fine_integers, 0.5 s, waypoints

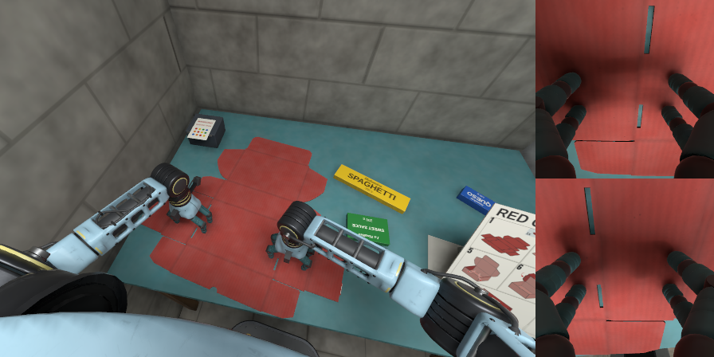R 359 32 816, 0 0 -100, -5 -100 0, 81, tips 19 -49 131, 19 48 131, -19 48 131, -19 -50 131. L 375 353 816, 0 0 -100, -4 -100 0, 81, tips 19 48 131, 19 -49 131, -19 -49 131, -19 48 131. Base. Head 17 54. Camera 122 25 1505, 56 18 -81, 30 -95 0
35933,3187,81621,31379,-725,-8,8052,1858,-4900,13055,1857,4771,13087,-1857,4813,13089,-1857,-4967,13069,37529,35265,81627,31394,-702,19,8110,1858,4841,13085,1857,-4889,13077,-1857,-4918,13075,-1857,4768,13084,0,0,0,3044,9357

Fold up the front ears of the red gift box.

35680,801,81395,31416,-168,-6,8157,1858,-4801,13111,1857,4885,13092,-1857,4886,13092,-1857,-4869,13089,36043,32933,81462,31392,-154,5,8114,1857,4825,13056,1857,-4839,13089,-1857,-4839,13089,-1857,4959,13183,1,-4,-2,3044,9357
